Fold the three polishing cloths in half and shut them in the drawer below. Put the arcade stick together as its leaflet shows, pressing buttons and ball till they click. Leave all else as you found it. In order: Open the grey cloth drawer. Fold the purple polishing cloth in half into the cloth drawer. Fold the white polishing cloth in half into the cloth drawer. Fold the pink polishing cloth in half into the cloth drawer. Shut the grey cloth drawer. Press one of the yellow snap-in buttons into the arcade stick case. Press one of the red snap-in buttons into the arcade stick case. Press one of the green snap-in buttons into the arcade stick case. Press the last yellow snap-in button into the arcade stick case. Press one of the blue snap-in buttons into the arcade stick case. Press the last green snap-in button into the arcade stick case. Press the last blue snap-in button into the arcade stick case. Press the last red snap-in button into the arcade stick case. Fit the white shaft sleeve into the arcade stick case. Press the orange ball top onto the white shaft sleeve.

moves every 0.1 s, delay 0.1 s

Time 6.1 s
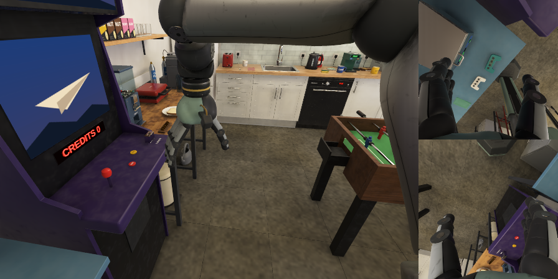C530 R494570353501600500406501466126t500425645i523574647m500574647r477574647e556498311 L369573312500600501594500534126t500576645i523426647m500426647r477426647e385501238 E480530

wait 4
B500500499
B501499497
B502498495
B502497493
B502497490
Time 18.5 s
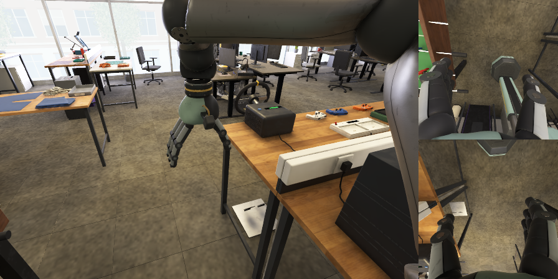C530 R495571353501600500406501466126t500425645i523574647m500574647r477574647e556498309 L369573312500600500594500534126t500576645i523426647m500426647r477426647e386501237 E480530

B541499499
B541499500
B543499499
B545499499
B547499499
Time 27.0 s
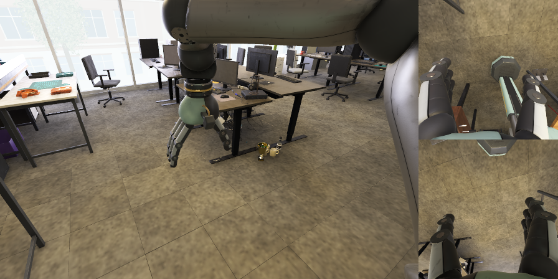C530 R495570353501600500406501466126t500425645i523574647m500574647r477574647e556498311 L369573312500600501594500534126t500576645i523426647m500426647r477426647e385501239 E480530

B539500474
B540499473
B543499472
B544499471
B545499471
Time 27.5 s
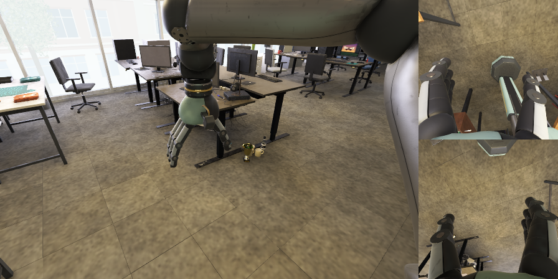C530 R495570353501600500406501466126t500425645i523574647m500574647r477574647e556498309 L369573312500600501594500534126t500576645i523426647m500426647r477426647e386501235 E480530

B546499470
B548499468
B549499468
B551499467
B551498466
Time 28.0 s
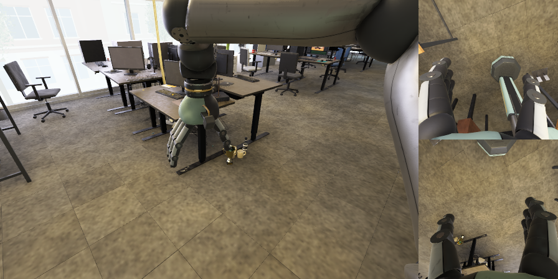C530 R495570353501600500406501466126t500425645i523574647m500574647r477574647e556498311 L369573312500600500594500534126t500576645i523426647m500426647r477426647e385501239 E480530

B553498465
B553499465
B554499465
B556498464
B557498463
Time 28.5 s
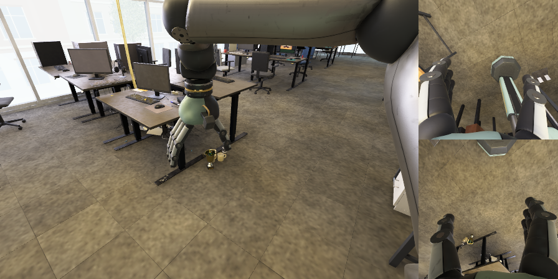C530 R495570353501600500406501466126t500425645i523574647m500574647r477574647e556498308 L369573312500600500594500534126t500576645i523426647m500426647r477426647e386501234 E480530

B556499462
B557499462
L502499499 B558498462
B559498462
B559498461
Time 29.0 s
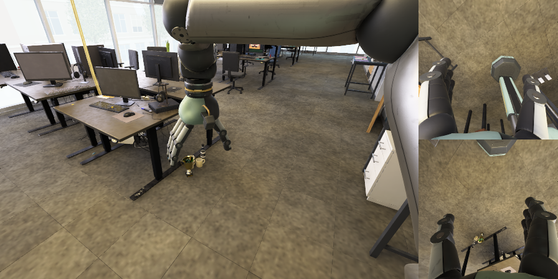C530 R495570353501600500406501466126t500425645i523574647m500574647r477574647e556498308 L369573312500600500594500534126t500576645i523426647m500426647r477426647e386501234 E480530

B558498461
B558498462
B559499461
B559499461
B558498462
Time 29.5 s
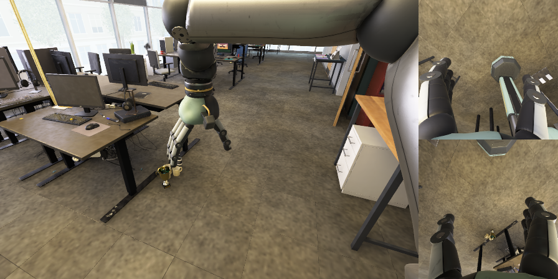C530 R495570353501600500406501466126t500425645i523574647m500574647r477574647e556498308 L369573312500600500594500534126t500576645i523426647m500426647r477426647e386501234 E480530

B559498462
B557498463
B557498462
B557498463
B556499463
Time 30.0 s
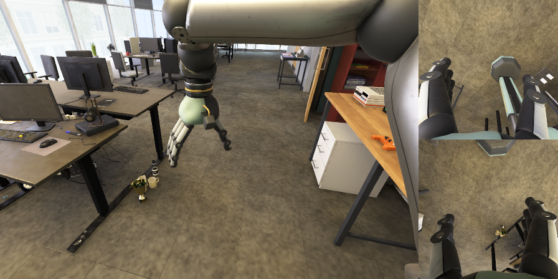C530 R495570353501600500406501466126t500425645i523574647m500574647r477574647e556498310 L369573312500600500594500534126t500576645i523426647m500426647r477426647e385501238 E480530

B556499463
B554499464
B553498465
B553498465
B552499466
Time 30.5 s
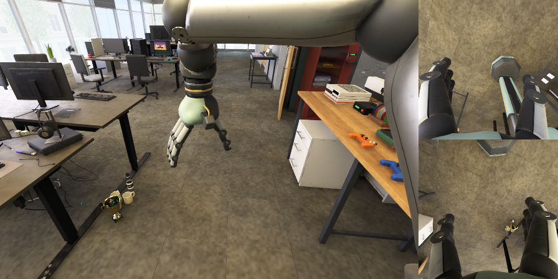C530 R495571353501600500406501466126t500425645i523574647m500574647r477574647e556498308 L369573312500600500594500534126t500576645i523426647m500426647r477426647e386501234 E480530

B551499467
B548499468
B548499468
B548499469
B546499470
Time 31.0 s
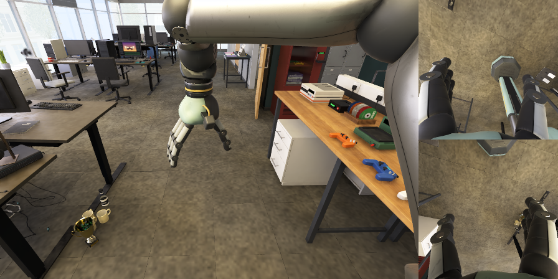C530 R495570353501600500406501466126t500425645i523574647m500574647r477574647e556498309 L369573312500600500594500534126t500576645i523426647m500426647r477426647e386501235 E480530

B545499471
B542499472
B541499473
B540499474
B538499475
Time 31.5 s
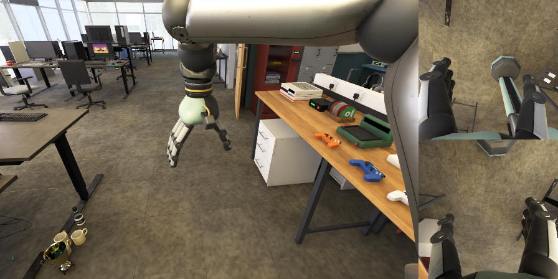C530 R495570353501600500406501466126t500425645i523574647m500574647r477574647e556498309 L369573312500600500594500534126t500576645i523426647m500426647r477426647e386501235 E480530

B536500476
B533500478
B532499479
B530499480
B528500482
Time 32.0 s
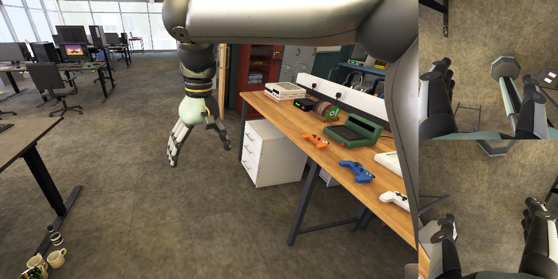C530 R495570353501600500406501466126t500425645i523574647m500574647r477574647e556498309 L369573312500600500594500534126t500576645i523426647m500426647r477426647e386501236 E480530

B527500482
B524500484
B522500486
B520500487
B518500488
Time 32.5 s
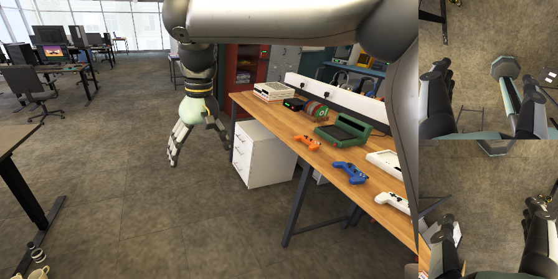C530 R495571353501600500406501466126t500425645i523574647m500574647r477574647e556498309 L369573312500600500594500534126t500576645i523426647m500426647r477426647e385501236 E480530

B515500490
B513500491
B511500493
B508500495
B506500496
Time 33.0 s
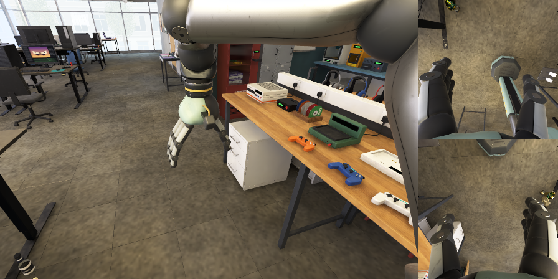C530 R495570353501600500406501466126t500425645i523574647m500574647r477574647e556498310 L369573312500600500594500534126t500576645i523426647m500426647r477426647e385501238 E480530

B504500497
hold
hold
hold
hold
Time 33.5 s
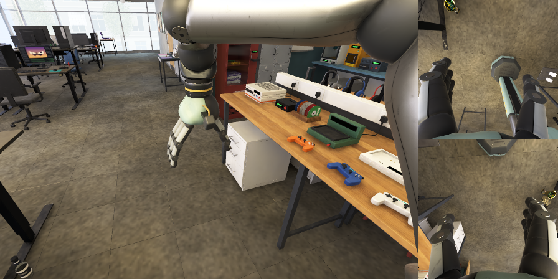C530 R495570353501600500406501466126t500425645i523574647m500574647r477574647e556498310 L369573312500600500594500534126t500576645i523426647m500426647r477426647e385501238 E480530

B502500500
B504500500
B506500500
B509500500
B511500500
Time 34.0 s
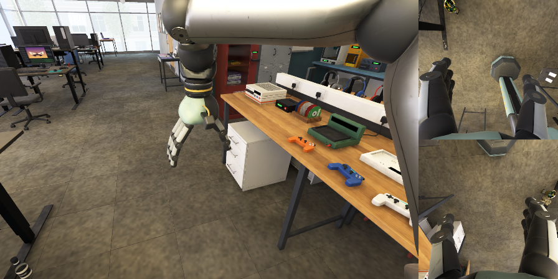C530 R495571353501600500406501466126t500425645i523574647m500574647r477574647e556498310 L369573312500600500594500534126t500576645i523426647m500426647r477426647e385501238 E480530

B513500500
B516500500
B518500500
B520499500
B522499501
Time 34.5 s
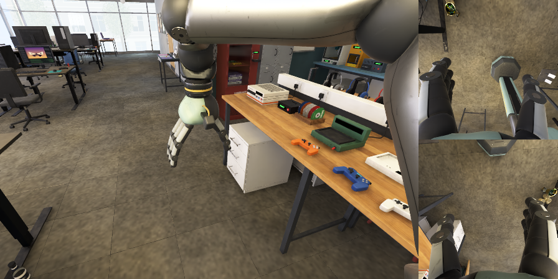C530 R495570353501600500406501466126t500425645i523574647m500574647r477574647e556498310 L369573312500600500594500534126t500576645i523426647m500426647r477426647e385501238 E480530

B524500501
B526500500
B528500500
B530500500
B532500500
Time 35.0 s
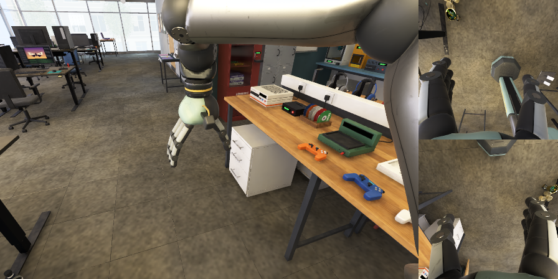C530 R495570353501600500406501466126t500425645i523574647m500574647r477574647e556498311 L369573312500600501594500534126t500576645i523426647m500426647r477426647e385501239 E480530

B534499500
B536499501
B537500501
B539500500
B542499500
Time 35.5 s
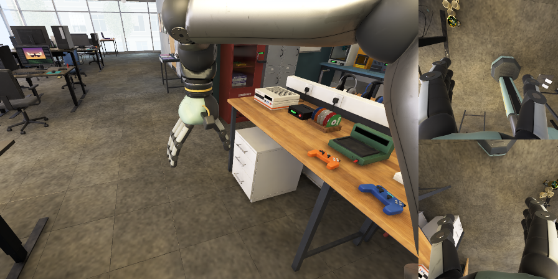C530 R495570353501600500406501466126t500425645i523574647m500574647r477574647e556498311 L369573312500600500594500534126t500576645i523426647m500426647r477426647e385501239 E480530

B543499501
B544500501
B546500500
B547499500
B548499501
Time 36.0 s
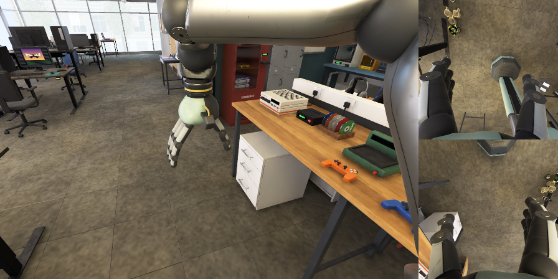C530 R495570353501600500406501466126t500425645i523574647m500574647r477574647e557498308 L369573312500600500594500534126t500576645i523426647m500426647r477426647e386501236 E480530

B550500501
B551500500
B551499500
B553499501
B555499501
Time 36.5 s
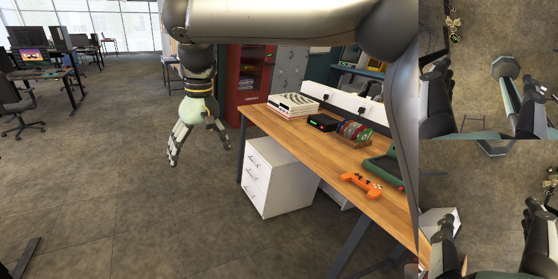C530 R495570353501600500406501466126t500425645i523574647m500574647r477574647e557498308 L369573312500600500594500534126t500576645i523426647m500426647r477426647e386501236 E480530

B555499500
B556499500
B557500501
B558500501
B557499501
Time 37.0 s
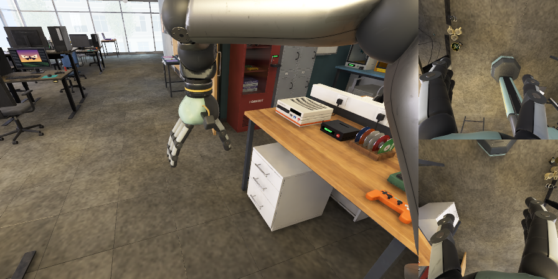C530 R495570353501600500406501466126t500425645i523574647m500574647r477574647e557498308 L369573312500600500594500534126t500576645i523426647m500426647r477426647e386501236 E480530

B557499501
B559499500
B558499500
B559500501
B559500501
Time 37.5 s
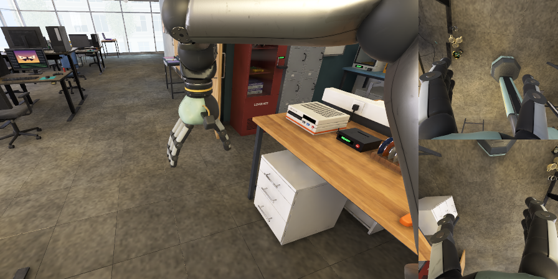C530 R495571353501600500406501466126t500425645i523574647m500574647r477574647e556498310 L369573312500600500594500534126t500576645i523426647m500426647r477426647e385501238 E480530

B560499500
B559499501
B557500501
B558499500
B558499500
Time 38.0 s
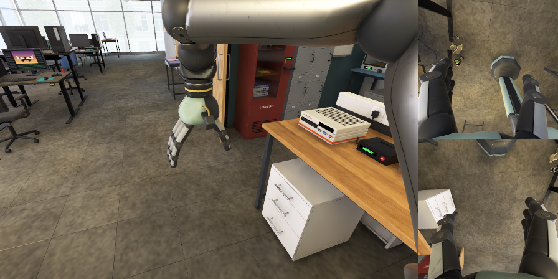C530 R495571353501600500406501466126t500425645i523574647m500574647r477574647e557498307 L369573312500600500594500534126t500576645i523426647m500426647r477426647e386501235 E480530

B557499501
B556500501
B556499501
B556499500
B554499500
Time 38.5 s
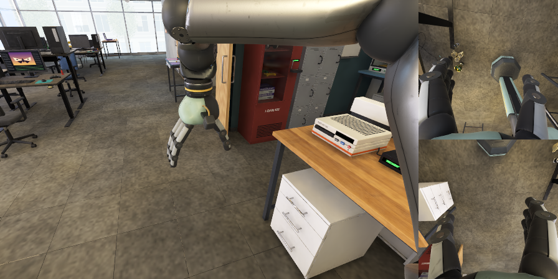C530 R495570353501600500406501466126t500425645i523574647m500574647r477574647e557498308 L369573312500600500594500534126t500576645i523426647m500426647r477426647e386501236 E480530

B554500501
B552500501
B552500500
B551499500
B549499501
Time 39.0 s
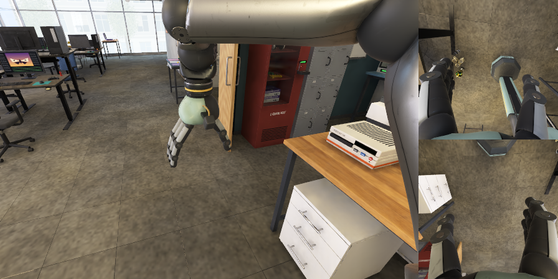C530 R495570353501600500406501466126t500425645i523574647m500574647r477574647e557498308 L369573312500600501594500534126t500576645i523426647m500426647r477426647e386501236 E480530

B548499501
B547500500
B545500500
B542500501
B541499501
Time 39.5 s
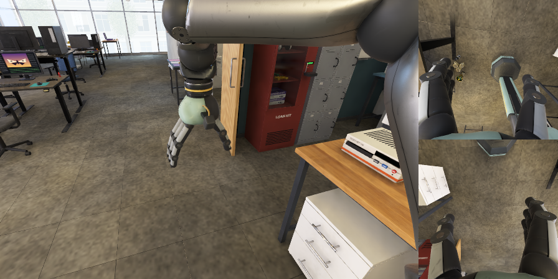C530 R495571353501600500406501466126t500425645i523574647m500574647r477574647e556498310 L369573312500600500594500534126t500576645i523426647m500426647r477426647e385501238 E480530

B541499500
B538499500
B537500500
B535500501
B533500501
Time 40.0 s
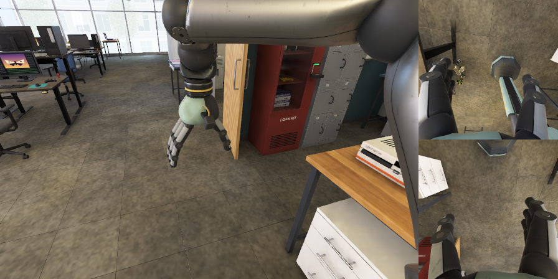C530 R495571353501600500406501466126t500425645i523574647m500574647r477574647e557498308 L369573312500600500594500534126t500576645i523426647m500426647r477426647e386501236 E480530

B531499500
B529499500
B527500500
B525500500
B522500500
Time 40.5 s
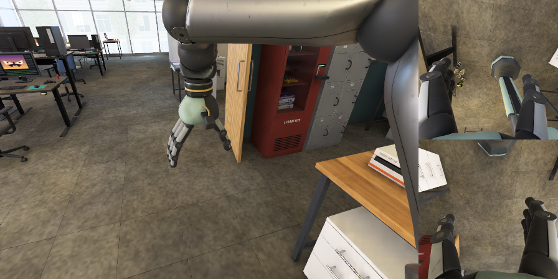C530 R495570353501600500406501466126t500425645i523574647m500574647r477574647e556498310 L369573312500600500594500534126t500576645i523426647m500426647r477426647e385501238 E480530

B520500501
B519500501
B516500500
B514500500
B511499500
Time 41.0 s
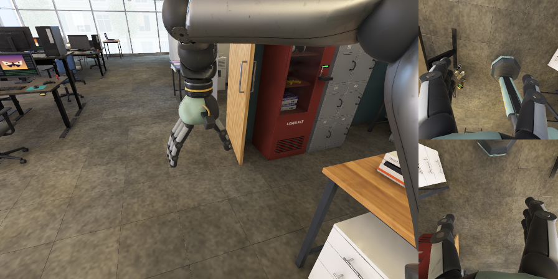C530 R495570353501600500406501466126t500425645i523574647m500574647r477574647e557498309 L369573312500600500594500534126t500576645i523426647m500426647r477426647e385501237 E480530

B510499500
B507500500
B505500500
hold
hold
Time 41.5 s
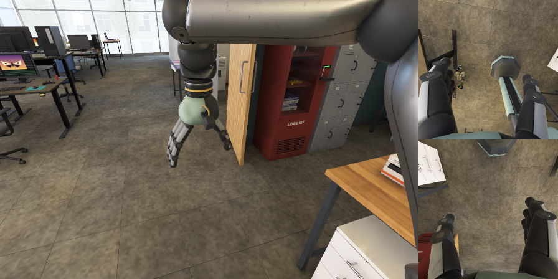C530 R495570353501600500406501466126t500425645i523574647m500574647r477574647e556498310 L369573312500600500594500534126t500576645i523426647m500426647r477426647e385501238 E480530

B502501500
B504501500
B507500500
B509500500
B511500501
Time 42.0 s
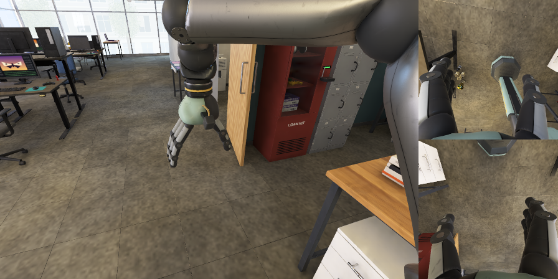C530 R495570354501600500406501466126t500425645i523574647m500574647r477574647e556498311 L369573312500600501594500534126t500576645i523426647m500426647r477426647e385502239 E480530

B513500501
B516500500
B518500500
B520500501
B522500501
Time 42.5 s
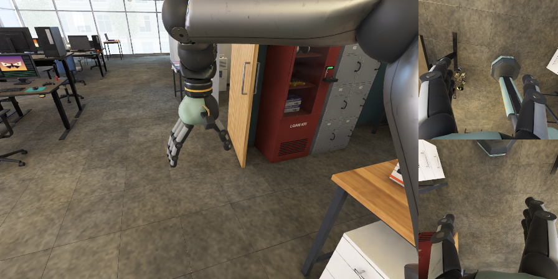C530 R495570353501600500406501466126t500425645i523574647m500574647r477574647e556498310 L369573312500600501594500534126t500576645i523426647m500426647r477426647e385501238 E480530

B524500500
B526500500
B528501501
B529501501
B531500501
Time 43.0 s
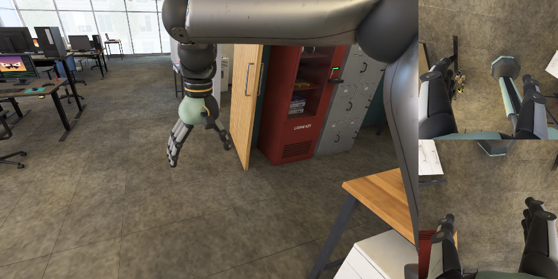C530 R495571353501600500406501466126t500425645i523574647m500574647r477574647e556498309 L369573312500600500594500534126t500576645i523426647m500426647r477426647e385501237 E480530

B534500501
B535500501
B538501501
B540501501
B541500501
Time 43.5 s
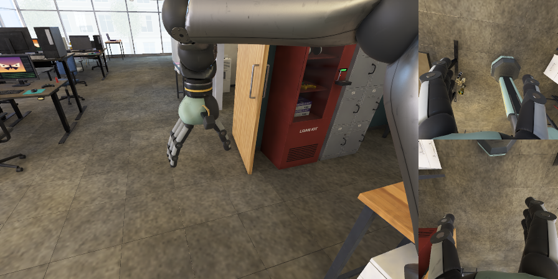C530 R495570353501600500406501466126t500425645i523574647m500574647r477574647e556498309 L369573312500600501594500534126t500576645i523426647m500426647r477426647e386501237 E480530

B543500501
B543501501
B545501501
B547500501
B548500502
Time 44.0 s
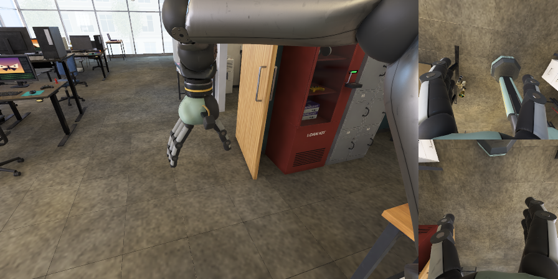C530 R495570353501600500406501466126t500425645i523574647m500574647r477574647e557498308 L369573312500600501594500534126t500576645i523426647m500426647r477426647e386501236 E480530

B549501502
B550501501
B551500501
B553500501
B554501502
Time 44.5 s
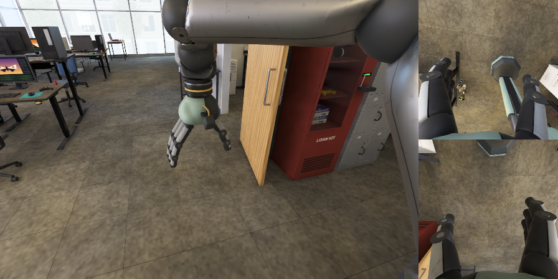C530 R495570353501600500406501466126t500425645i523574647m500574647r477574647e557498308 L369573312500600500594500534126t500576645i523426647m500426647r477426647e386501236 E480530

B555501502
B556501501
B557500501
B557500502
B557501502
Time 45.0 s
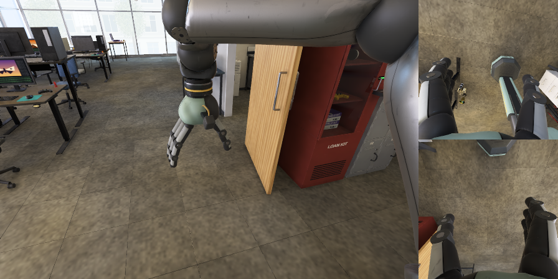C530 R495570353501600500406501466126t500425645i523574647m500574647r477574647e557498308 L369573312500600500594500534126t500576645i523426647m500426647r477426647e386501236 E480530

B557501501
B557501501
B559501502
B559501502
B558500501
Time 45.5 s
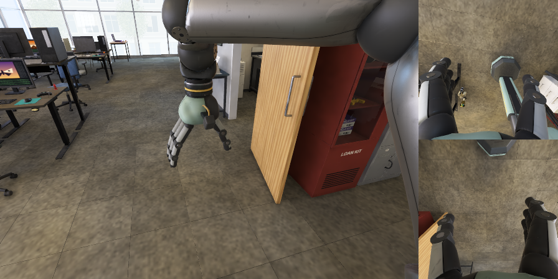C530 R495570353501600500406501466126t500425645i523574647m500574647r477574647e556498311 L369573312500600501594500534126t500576645i523426647m500426647r477426647e385501239 E480530

B558500501
B559501502
B559501502
B559501501
B558500501
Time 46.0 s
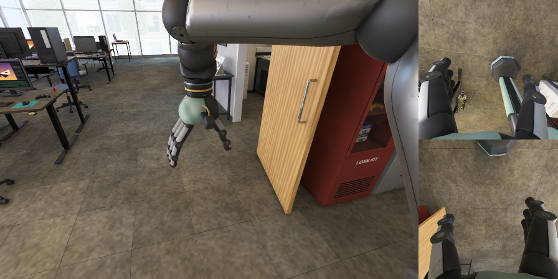C530 R495570353501600500406501466126t500425645i523574647m500574647r477574647e556498311 L369573312500600501594500534126t500576645i523426647m500426647r477426647e385501239 E480530

B558500502
B557501502
B556501501
B556501501
B555501502
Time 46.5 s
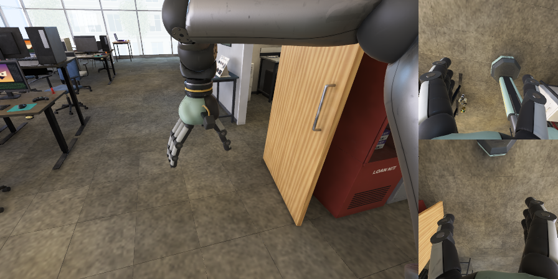C530 R495570353501600500406501466126t500425645i523574647m500574647r477574647e556498310 L369573312500600500594500534126t500576645i523426647m500426647r477426647e385501238 E480530

B555501502
B554500501
B553500501
B551501502
B549501502
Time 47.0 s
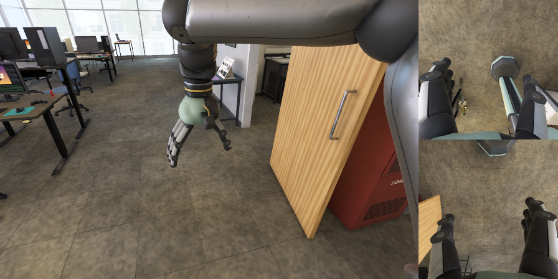C530 R495571353501600499406501466126t500425645i523574647m500574647r477574647e556498310 L369573312500600500594500534126t500576645i523426647m500426647r477426647e385501238 E480530

B549500501
B548500501
B547501501
B545501501
B544500501
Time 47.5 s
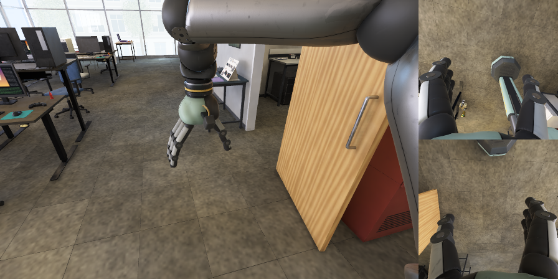C530 R495571353501600500406501466126t500425645i523574647m500574647r477574647e556498310 L369573312500600500594500534126t500576645i523426647m500426647r477426647e385501238 E480530

B542500501
B540500501
B539501501
B538501501
B536500501
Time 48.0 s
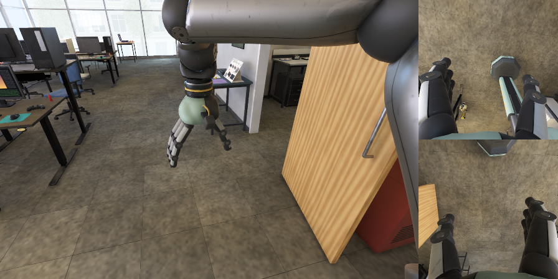C530 R495570353501600500406501466126t500425645i523574647m500574647r477574647e556498310 L369573312500600501594500534126t500576645i523426647m500426647r477426647e385501238 E480530

B534500501
B532501501
B530501501
B528500501
B525500501
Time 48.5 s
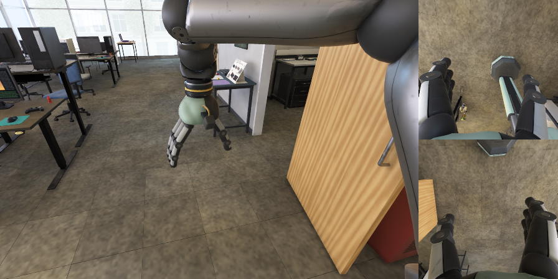C530 R495570353501600500406501466126t500425645i523574647m500574647r477574647e557498309 L369573312500600500594500534126t500576645i523426647m500426647r477426647e386501237 E480530

B524500501
B522500500
B520500500
B518500501
B515500501
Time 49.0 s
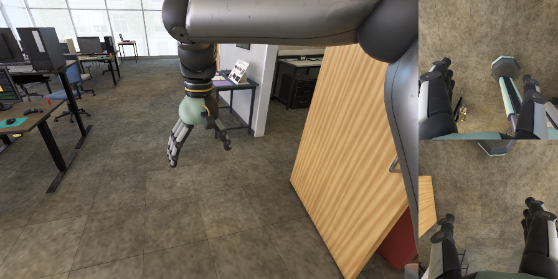C530 R495571353501600500406501466126t500425645i523574647m500574647r477574647e556498310 L369573312500600500594500534126t500576645i523426647m500426647r477426647e385501238 E480530

B513500500
B511501500
B509500500
B507500500
B504500500
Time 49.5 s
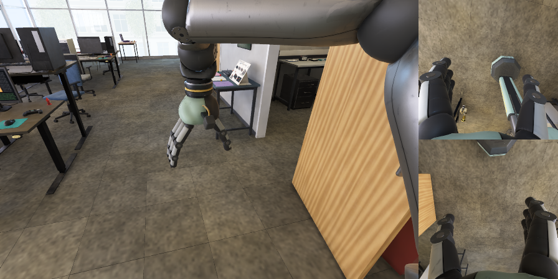C530 R495570353501600500406501466126t500425645i523574647m500574647r477574647e556498310 L369573312500600500594500534126t500576645i523426647m500426647r477426647e385501238 E480530

hold
B501500500
B503500500
B505500500
B507500500
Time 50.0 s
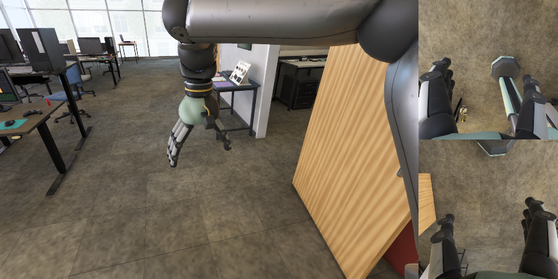C530 R495570353501600500406501466126t500425645i523574647m500574647r477574647e556498311 L369573312500600501594500534126t500576645i523426647m500426647r477426647e385501239 E480530

B509500500
B512500500
B514500500
B516501500
B519501500
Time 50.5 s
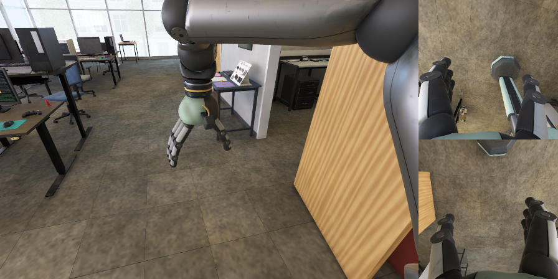C530 R495571353501600500406501466126t500425645i523574647m500574647r477574647e556498310 L369573312500600500594500534126t500576645i523426647m500426647r477426647e385501238 E480530

B521500500
B523500500
B525501500
B527501500
B528500500
